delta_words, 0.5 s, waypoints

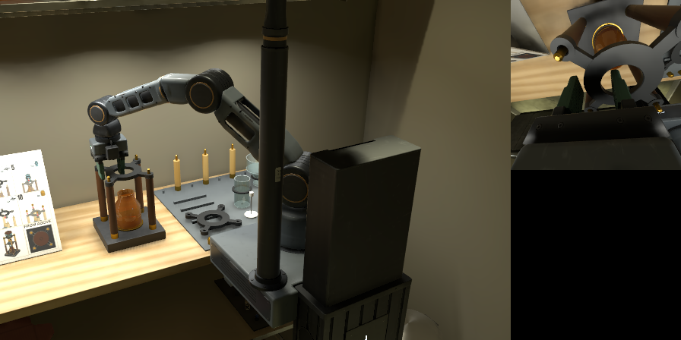R -407 665 1445, 0 100 1, 88 0 47, 45. Base. Camera 880, 1 41 91, 100 -2 0

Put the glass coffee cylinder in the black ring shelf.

R right 55 up 29 away 28 cw 1 B500500500
